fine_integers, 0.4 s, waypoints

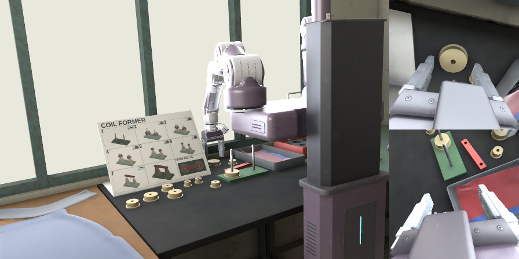R 339 -165 148, 6 68 -73, 99 -11 -2, 93. L 564 56 43, -1 0 -100, 8 -100 0, 77. Base. Camera -832 747 460, 90 -39 -18, -41 -91 -7
33876,-16471,14841,-18995,-16803,-7237,9253,56416,5581,4324,31386,1305,-104,7704,0,0,0

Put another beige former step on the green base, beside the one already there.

33858,-16489,14832,-18987,-16807,-7236,9253,56455,5628,1857,31369,1309,77,7704,1,-2,0
